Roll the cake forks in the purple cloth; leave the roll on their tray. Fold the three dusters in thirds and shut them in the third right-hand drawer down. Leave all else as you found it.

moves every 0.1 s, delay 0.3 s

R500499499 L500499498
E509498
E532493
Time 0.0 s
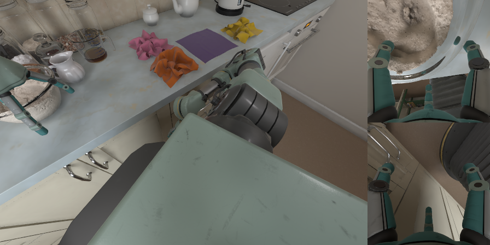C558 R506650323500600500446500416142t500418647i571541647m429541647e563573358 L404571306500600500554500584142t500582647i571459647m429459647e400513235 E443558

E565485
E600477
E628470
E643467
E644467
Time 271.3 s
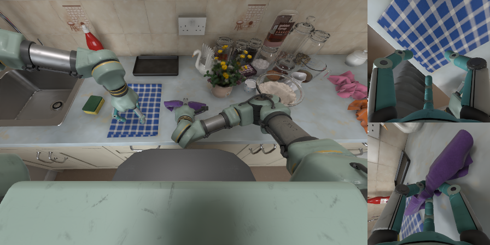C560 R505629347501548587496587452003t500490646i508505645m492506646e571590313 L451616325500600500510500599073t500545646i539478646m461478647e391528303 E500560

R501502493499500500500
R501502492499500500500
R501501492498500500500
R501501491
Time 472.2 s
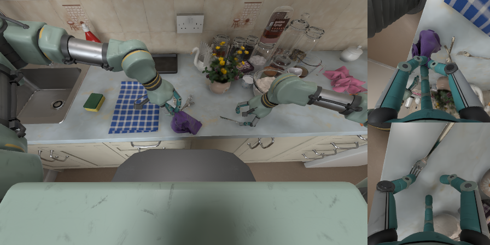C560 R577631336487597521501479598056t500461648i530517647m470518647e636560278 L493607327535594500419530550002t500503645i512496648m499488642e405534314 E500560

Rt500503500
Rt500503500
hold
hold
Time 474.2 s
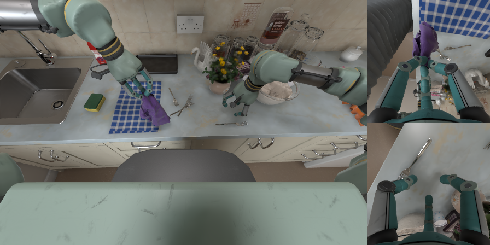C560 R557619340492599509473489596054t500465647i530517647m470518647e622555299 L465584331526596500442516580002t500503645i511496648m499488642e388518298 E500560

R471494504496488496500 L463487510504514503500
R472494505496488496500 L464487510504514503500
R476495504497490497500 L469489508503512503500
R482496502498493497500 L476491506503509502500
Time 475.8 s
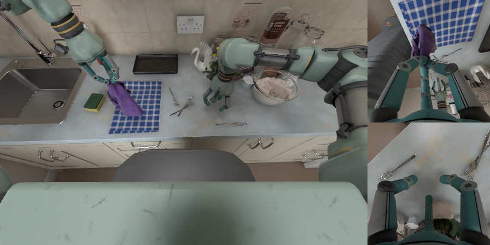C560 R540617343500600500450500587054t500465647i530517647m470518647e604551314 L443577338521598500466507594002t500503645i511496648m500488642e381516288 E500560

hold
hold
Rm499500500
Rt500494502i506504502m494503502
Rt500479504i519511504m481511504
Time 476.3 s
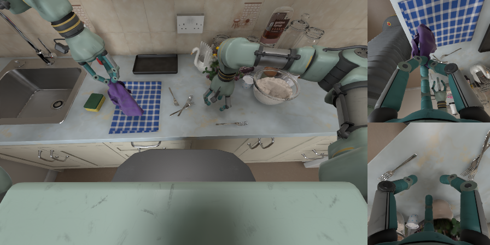C560 R541617343500600500450500587054t500465647i530517647m470518647e604551314 L443577338521598500466507594002t500503645i511496648m500488642e381515288 E500560

Rt500464502i532519502m468518502
Rt500465499i534519498m466519498
Rt500474496i523514496m476514496
Rm488507496
hold
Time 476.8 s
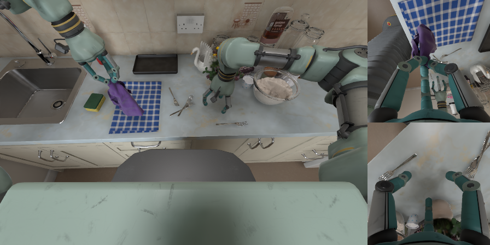C560 R541617343500600500450500587109t500437651i554531651m446531651e604551314 L443577338521598500466507594002t500503645i511496648m500488642e381515288 E500560

Rt500498499i502501499
Rt500500499i500500499m500500499
R499499499500498500500t500513500i493495500m508496500
R496499500500496500500i490494500m511494500
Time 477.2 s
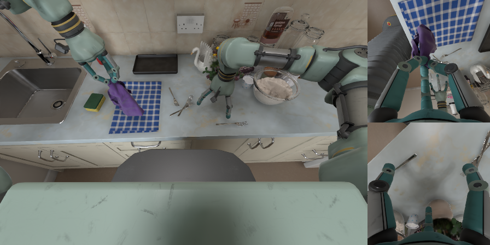C560 R541617343500600500450500587142t500419647i570541647m429541647e604551314 L443577338521598500466507594002t500503645i511496648m500488642e381515288 E500560

R491499501500493501500t500511500i490494500m510494500
R487500503500490501500t500506499i491495499m509494499
R485500504500488500500t500505500i491495500m510494500
R484501504500487500500t500504500i490494500m510494500
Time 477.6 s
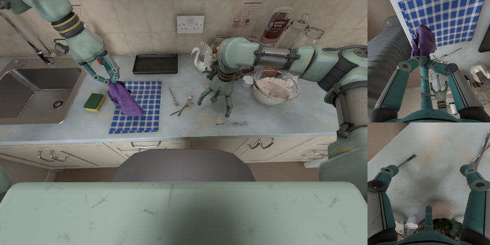C560 R540617344500600500448500585126t500430647i562536647m438536647e603551314 L443577338521598500466507594002t500503645i511496648m500488642e381515288 E500560

R484500504501487500500t500505500i489494500m511494500
R483500504501487500500t500507500i490494500m510494500
R484499504501487500500t500508500i490494500m510494500
R484500504500487500500t500509500i490494497m511494496
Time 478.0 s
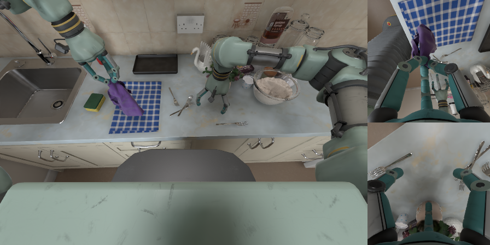C560 R534617345500600500436500577104t500436647i551529647m450529647e598553317 L443577338521598500466507594002t500503645i511496648m500488642e381515288 E500560

R484500504500487500500t500509500i490494493m511494492
R484500504500487500500t500509500i490494489m511494488
R484500504500487500500t500509499i489494489m510494490
R484500504500487501500t500512493i490494493m509495494
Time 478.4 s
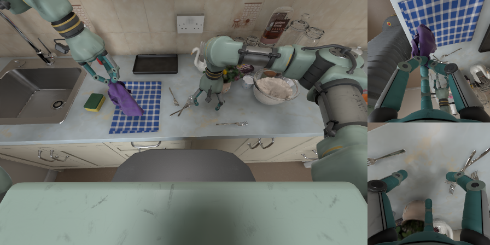C560 R529618347500600500425500566077t500447647i538522645m463521645e592554319 L443577338521598500466507594002t500503645i511496648m500488642e381515288 E500560

R484500504500487501500t500512489i491495497m509495498
R484500504500487501500t500512488i494497499m506497499
R484500504501487500500t500510492i496498499
R484500504501487500500t500508496
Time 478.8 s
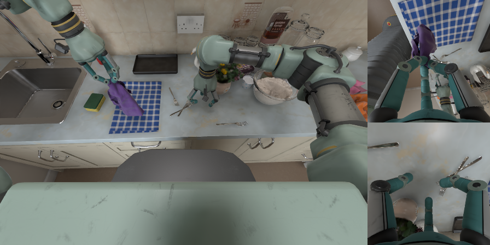C560 R522618349500600500414500552045t500463641i524514633m477513633e587555321 L443577338521598500466507594002t500503645i511496648m500488642e381515288 E500560

R484500504501487500500t500506499e481508504
R484500504500487500500t500505500e481510503
R484500504500487500500t500496502i496497498m505497498
R485500504500487500500t500502500i500499500m500499500
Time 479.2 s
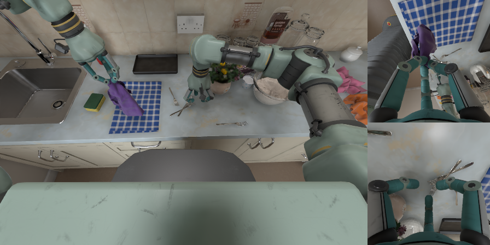C560 R517619351500600500408500539033t500473633i520512633m480512633e581557323 L443577338521598500466507594002t500503645i511496648m500488642e381515288 E500560

R484500505500487500500
R484501506500487500500i501501501m498501501
R484503508500487500500
R485505511501487500500
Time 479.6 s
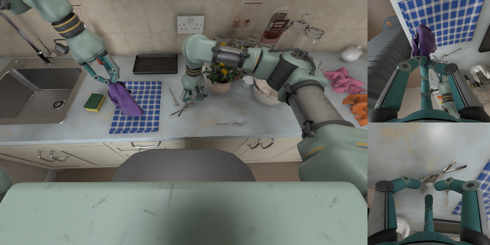C560 R511619352500600500403500524029t500474634i519510632m482510632e575560324 L443577338521598500466507594002t500503645i511496648m500488642e381515288 E500560

R485506513501487501500
R484505513501487501500
R484505513500487501500
R484506513500487500500
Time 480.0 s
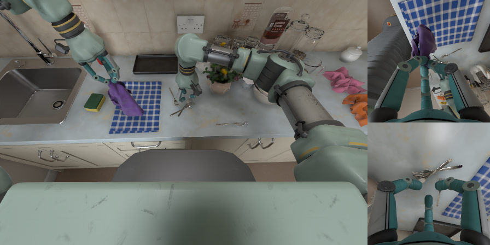C560 R505621356500600500400500508029t500477633i519511633m480511633e567562324 L443577338521598500466507594002t500503645i511496648m500488642e381515288 E500560

R484506513500487500500
R484506514501487500500
R484505513501487500500
R484506513501487500500
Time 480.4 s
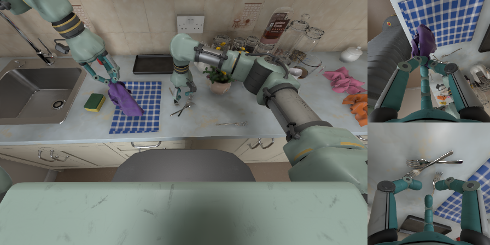C560 R498624362500600499400499491029t500477633i519511633m480511633e559564324 L443577338521598500466507594002t500503645i511496648m500488642e381515288 E500560

R484505513501488500500
R484506514500488500500
R486508512500489500500
R489514509501490500500
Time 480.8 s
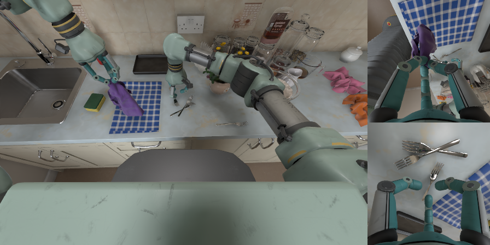C560 R493626366500600499403500477029t500477633i519511633m480511633e549566323 L443577338521598500466507594002t500503645i511496648m500488642e381515288 E500560

R494518504
R498519501501497501500
R501514499
hold
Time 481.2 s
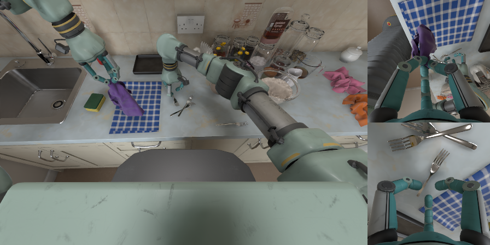C560 R488631371500600499407500464029t500477633i519511633m480511633e539567321 L443577338521598500466507594002t500503645i511496648m500488642e382515288 E500560

hold
hold
hold
hold
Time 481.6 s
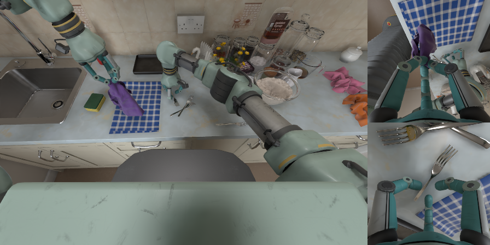C560 R488635371499600500407499463029t500477633i519511633m480511633e537569321 L443577338521598500466507594002t500503645i511496648m500488642e382515288 E500560

hold
R503498497
hold
hold
hold
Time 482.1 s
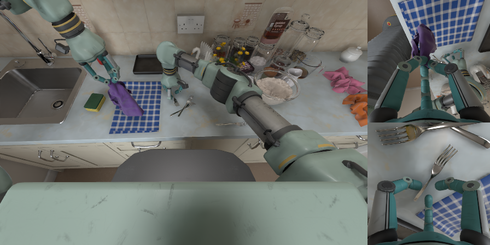C560 R488635371499600500407499463029t500477633i519511633m480511633e538569321 L443577338521598500466507594002t500503645i511496648m500488642e382515288 E500560

hold
R502500497
R502502497
R503505496
R503505496
hold
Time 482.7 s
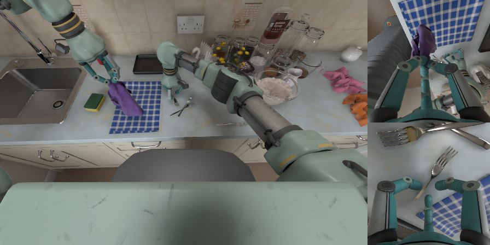C560 R488635371499600500407499463029t500477633i519511633m480511633e539570321 L443577338521598500466507594002t500503645i511496648m500488642e382515288 E500560

R502500498
hold
hold
hold
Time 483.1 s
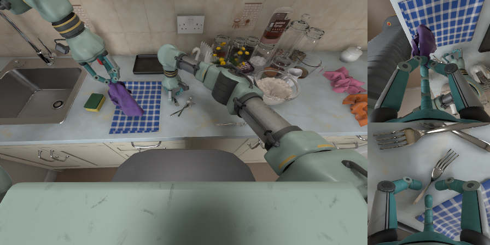C560 R489637370499600500407499463029t500477633i519511633m480511633e539571320 L443577338521598500466507594002t500503645i511496648m500488642e382515288 E500560

R501499498
R501501498
R501503498
R501504498
R502504498
R502504498
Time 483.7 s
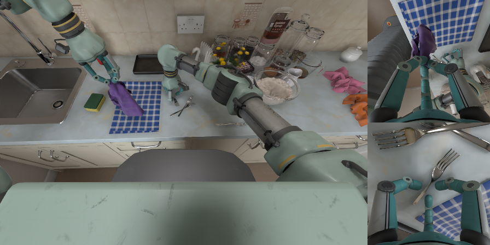C560 R488638370499600500407499463029t500477633i519511633m480511633e538571320 L443577338521598500466507594002t500503645i511496648m500488642e382515288 E500560

R502504498
R501504498
R502498497
hold
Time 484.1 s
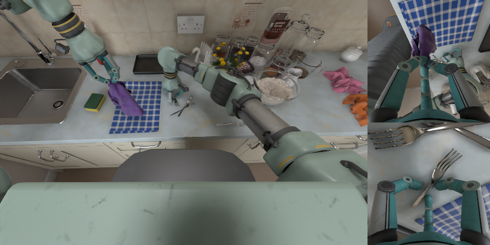C560 R488640371499600500407499463029t500477633i519511633m481511633e538572320 L443577338521598500466507594002t500503645i511496648m500488642e382515288 E500560

hold
hold
hold
hold
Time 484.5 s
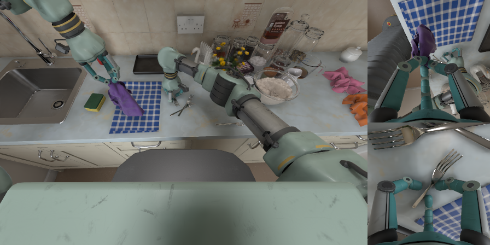C560 R489640370499600500407499463029t500477633i519511633m481511633e538572320 L443577338521598500466507594002t500503645i511496648m500488642e382515288 E500560

R501498498t500504500i496498500m504498500
R501499498t500505500
Ri496497500m505497500
Rt500504500i496497500m504497500
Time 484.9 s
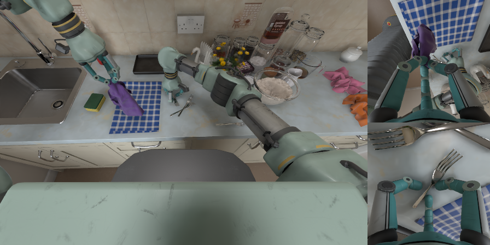C560 R489640370499600500407499463028t500478633i519511633m481511633e538572320 L443577338521598500466507594002t500503645i511496648m500488642e382515288 E500560

R502500498t500503500i496497500m504497500
Rt500504500i496498500m504498500
Rt500504500i495498500m505498500
Rt500504500i496498500m504498500
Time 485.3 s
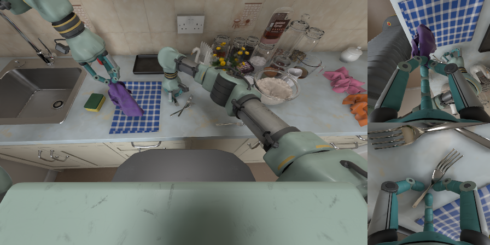C560 R488640371499600500407499463016t500484632i514507633m486508633e538572320 L443577338521598500466507594002t500503645i511496648m500488642e382515288 E500560

Rt500499500i496498500m504498500
Rt500500499i499499499m501499499
Rt500503498i497498497m503498497
Rt500504498i497498497m503497497
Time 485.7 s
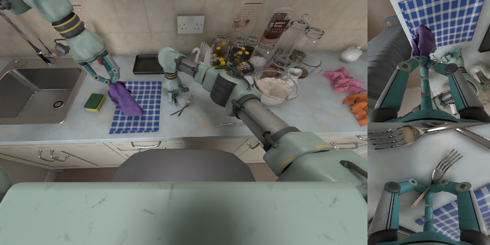C560 R488640371499600500407499463008t500487633i509506633m491506633e538572320 L443577338521598500466507594002t500503645i511496648m500488642e382515288 E500560

Rt500504498i497497497
Ri498497498
hold
hold
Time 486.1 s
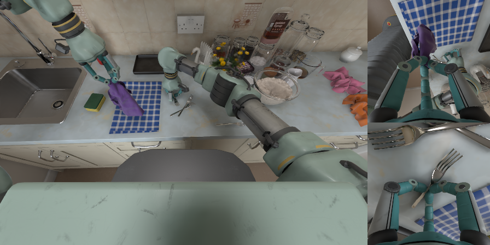C560 R489640371499600500407499463005t500487631i508505631m492505631e538572320 L443577338521598500466507594002t500503645i511496648m500488642e382515288 E500560

R501499497
hold
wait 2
R501500498
hold
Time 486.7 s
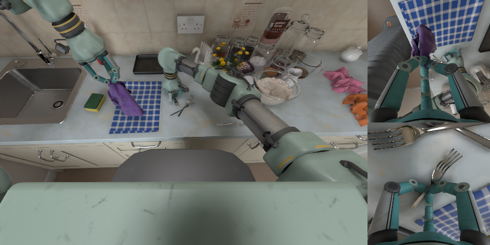C560 R489640370500600500407499463005t500487631i508505631m493505631e538572320 L443577338521598500466507594002t500503645i511496648m500488642e382515288 E500560

R501499498
hold
hold
Ri499496499m501496499
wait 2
R502495498
R502492498
R502488498
R501486498
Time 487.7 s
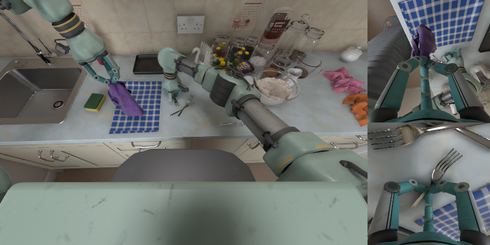C560 R488640370500600500407499463005t500487632i508504631m492504631e538572320 L443577338521598500466507594002t500503645i511496648m500488642e382515288 E500560

R501486498
R501486498
R501486498
R501487498
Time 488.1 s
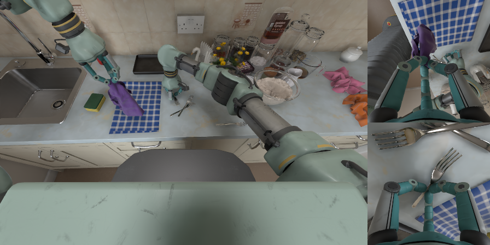C560 R489636370499600500407499463005t500487632i508504631m492504631e539571320 L443577338521598500466507594002t500503645i511496648m500488642e382515288 E500560

R502490498
hold
R502497498
hold
